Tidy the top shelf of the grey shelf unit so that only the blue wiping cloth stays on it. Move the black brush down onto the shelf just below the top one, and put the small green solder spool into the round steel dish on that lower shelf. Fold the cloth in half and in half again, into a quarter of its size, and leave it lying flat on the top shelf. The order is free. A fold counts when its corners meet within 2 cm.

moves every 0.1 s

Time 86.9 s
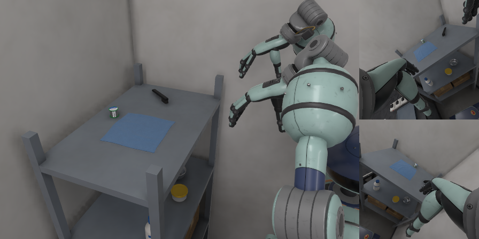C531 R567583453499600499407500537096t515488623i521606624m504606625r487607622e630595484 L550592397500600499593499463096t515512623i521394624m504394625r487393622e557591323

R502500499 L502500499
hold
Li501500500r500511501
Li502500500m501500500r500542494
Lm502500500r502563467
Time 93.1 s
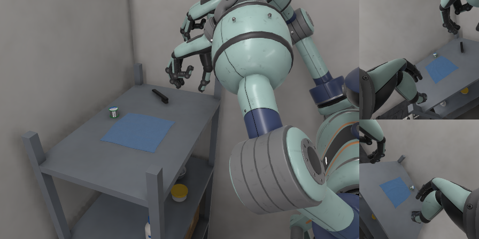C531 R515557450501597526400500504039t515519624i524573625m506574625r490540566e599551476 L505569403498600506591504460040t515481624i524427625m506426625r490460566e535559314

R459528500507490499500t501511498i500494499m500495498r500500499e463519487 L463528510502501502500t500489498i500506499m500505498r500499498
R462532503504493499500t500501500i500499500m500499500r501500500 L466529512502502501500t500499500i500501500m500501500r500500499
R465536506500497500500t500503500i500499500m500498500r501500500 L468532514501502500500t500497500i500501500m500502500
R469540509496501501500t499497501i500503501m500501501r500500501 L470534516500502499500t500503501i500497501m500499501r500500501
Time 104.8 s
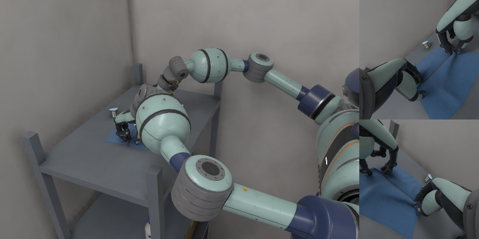C531 R475631469498600497401498515000t517544621i524556625m506554624r490543556e579591494 L462630433499600502585502448025t515473624i524434625m507433625r489460566e515591340

Lt500501500r501500500
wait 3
L501502500
L501503500
L501504500
L501505500t500503500i500497500m500497500
Lt500504500
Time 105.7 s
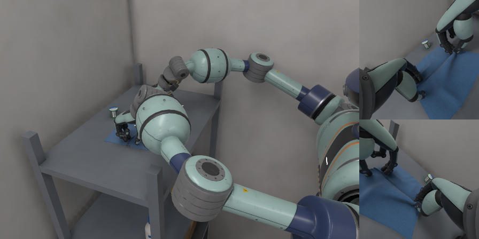C531 R475631469498600497401498515000t517544621i524556625m506554624r490543556e579591494 L462631433499600502585502447028t515474624i523431625m507431625r490460566e515591340

Lt500505501
hold
Lt500507501i500498500m500498500
Lt500509501i500497500m500497500
Lt500509501
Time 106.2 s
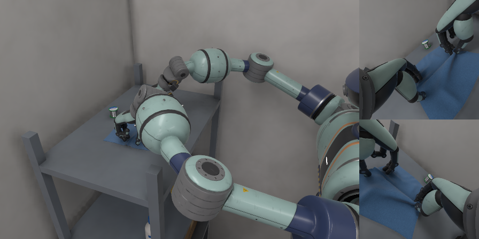C531 R475631469498600497401498515000t517544621i524556625m506554624r490543556e579591494 L462630433499600502585502448035t515477624i523428625m507428625r490460566e515591340

Lt500508501
Lt501508501i500499500m500498500
L501504499t501509500i500498500m500497500
hold
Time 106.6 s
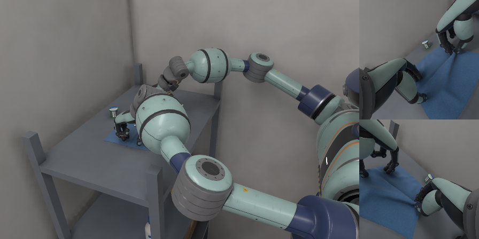C531 R475631469498600497401498515000t517544621i524556625m506554624r490543556e579591494 L462630433499600502585501447043t515484624i524426625m507425625r490460566e515591340

Lt500507500
Lt500504500
Lt500496500i500502500m500502500
L501505499t500486499i500506500m499506499r500500497
Lt501478497i499509499m499509498
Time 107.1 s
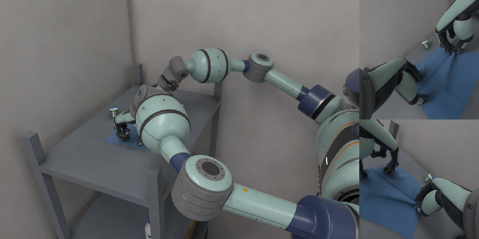C531 R475631469498600497401498515000t517544621i524556625m506554624r490543556e579591494 L462630433499600502585501447040t515482624i524428625m506427625r490460565e515591340

Lt501480496i499509498m500509497r500500497
Lt501491498i500506499m500506499r500500497
Lt500501501i500502500m500502501
Lt499505502r500500497
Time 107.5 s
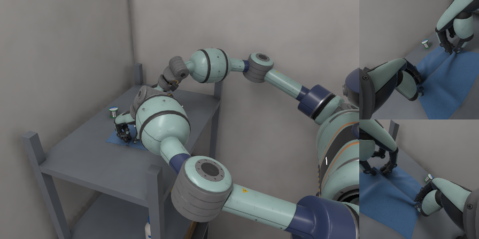C531 R475631469498600497401498515000t517544621i524556625m506554624r490543556e579591494 L462631433499600502585502448014t516465621i523436624m506436623r490460561e515591340

L502502499500500500500t499505502i500499501r500500497
Lm500500501r500499498
Lt500505502r499499500
L501501499r499499501
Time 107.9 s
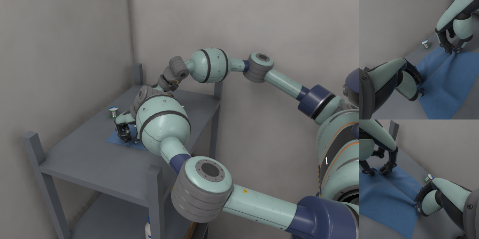C531 R475631469498600497401498515000t517544621i524556625m506554624r490543556e579591494 L462631433499600502585502447017t516467623i523436625m506435624r490459559e515591339

Lt500506502i501498501m500498501r500500502
L501503500t499511501i501492501m500492501r500501504
Lt499515501i501488501m500488501r500501506
Lt499514501i500489500m500489500
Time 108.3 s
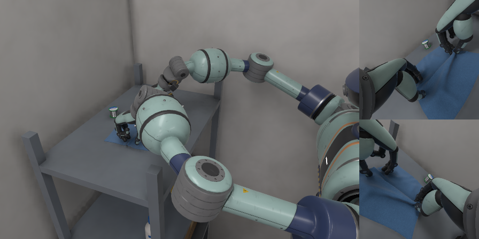C531 R475631469498600497401498515000t517544621i524556625m506554624r490543556e579591494 L462630433499600502585502447032t515475624i524428626m506428626r490460563e515591339

Lt500512501m500493500r500500503
Lt500511500
Lt500509500
Lt500507500
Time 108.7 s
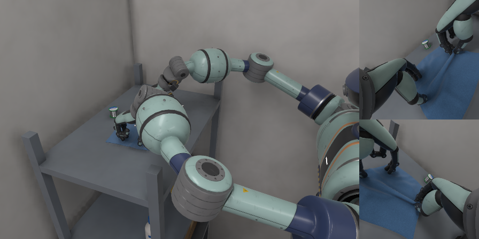C531 R475631469498600497401498515000t517544621i524556625m506554624r490543556e579591494 L462630433499600502585502448049t515485624i524422626m506421626r490460566e515591340

hold
hold
L501503499
hold
Lt499502501
L501502499t498502501
Lt498501501
Lt498501500
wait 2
L500500499500500499500t498500500
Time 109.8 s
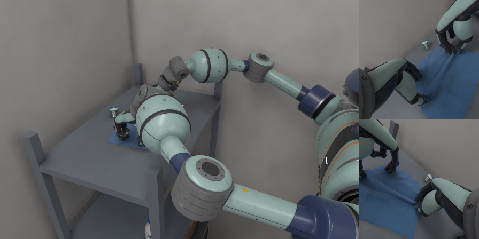C531 R475631469498600497401498515000t517544621i524556625m506554624r490543556e579591494 L462630433499600502585502448050t516487625i524422626m506421626r490460566e515591340

L501496499t499499500i500502500m500502500
L504494497500500499500t500495500i500505500m500506500
L508493495i500505500
L509497494t500495500i500505500m500504500
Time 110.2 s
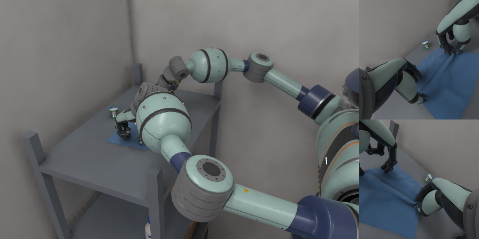C531 R475631469498600497401498515000t517544621i524556625m506554624r490543556e579591494 L464628432501600502585500448041t515483625i524426626m506427626r490460566e516590339

L508500495t500499500i500501500m500501500
Ri497487495 L505504497t501492498i500504499m500505498r500500499
L502506499t500498500i500501500m500501500r501500500
L501507500t500496500i500502500m500501500
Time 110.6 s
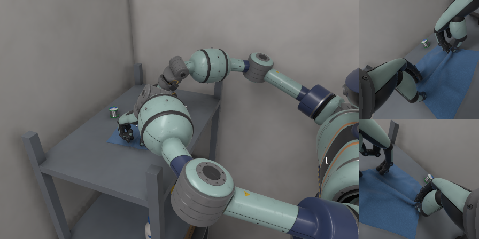C531 R475631469498600497401498515000t517544622i524556625m506554624r490543556e579591494 L465630431500600502585501448034t515478624i524429625m506429625r490460566e515590336

L500505500t500501500i500499500m500498500
Li500499500m500499500r499500500
Rt502520491 Lt500501500
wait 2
Rm499489494 L501502500
L501503500
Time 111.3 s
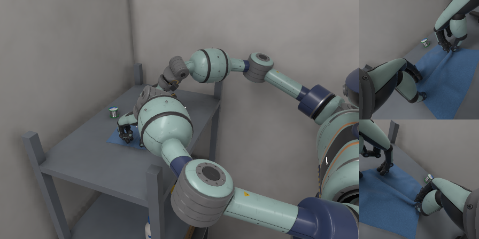C531 R475631469498600497401498515000t516544622i524556625m505554624r490543556e579591494 L465630431501600502585500448034t515478624i524428625m506428625r490460566e515590337

L501504500
hold
L501505500t500502501
hold
hold
Ri497486494
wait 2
Lt500499500i500501500m500501500
Lt500495499i500502500m500502500
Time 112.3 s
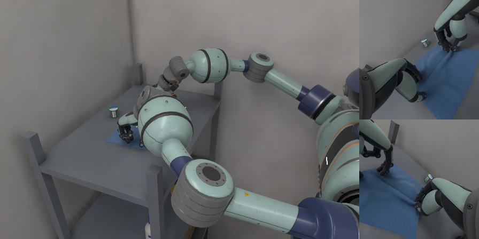C531 R475631469498600497401498515000t516544622i523556625m505553624r490543556e579591494 L465630431501600502585500448033t515477624i524429625m506429625r490460566e515591337

Lt501484496i499507498m500507498r500500498
Lt502474492i499512497m500511496r500500497
L500504500t502477492i499512497m500511496
Lt502485495i499509498m500508498r500500497
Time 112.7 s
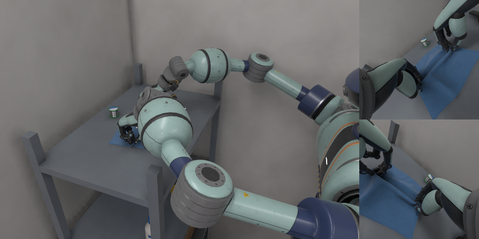C531 R475631469498600497401498515000t516544622i523556625m505553624r490543556e579591494 L465631431501600502585500448000t517454618i523440623m506439622r490460563e515591336

R502506501 L501503499t500497500i499504500m500504500r500500497
L501504499t500503502i500502500m500500501
Lt499505503i500502501m500499502r500499497
Lt499507504i500501501m500498502
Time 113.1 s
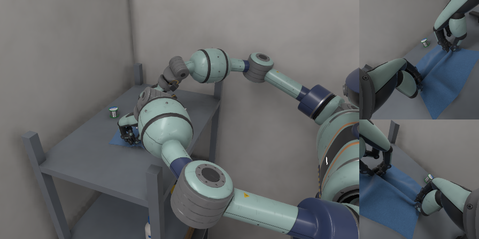C531 R475631468498600497401498515000t516544622i523556625m505553624r490543556e579591494 L465631431500600502585501448000t516456620i523441624m506441623r490459559e515591336

Lt499506503i500500501
Lt499506502i500498501m500498501r501501501
L501506500t499509502i501496501m500496501r501501505
Lt499511502i501495501m500495501r500501506
